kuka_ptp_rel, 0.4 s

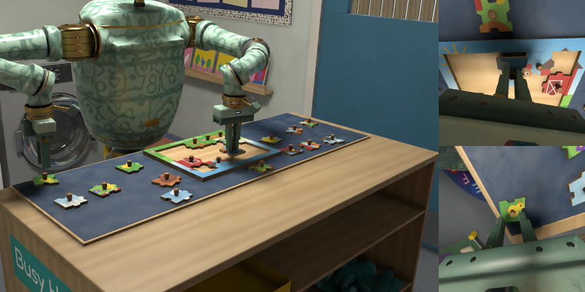R joints 103 102 -101 123 -126 99 -88, 328 -478 67, 0 0 -100, 98 -19 0, 28. L joints 95 6 -91 71 -129 105 17, 545 -3 64, 0 0 -100, -26 -96 0, 11. Torso joints 265. Base. Camera 1514 -1017 560, -67 66 -34, 70 72 3

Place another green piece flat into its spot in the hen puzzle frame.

R: PTP_REL {A1 -0.78, A2 -0.21, A3 -1.22, A4 -0.87, A5 0.55, A6 -2.52, A7 0.64}
L: PTP_REL {A1 -1.19, A2 -0.77, A3 -0.42, A4 -1.52, A5 -0.29, A6 -1.08, A7 0.11}
L: GRIP(0.4)
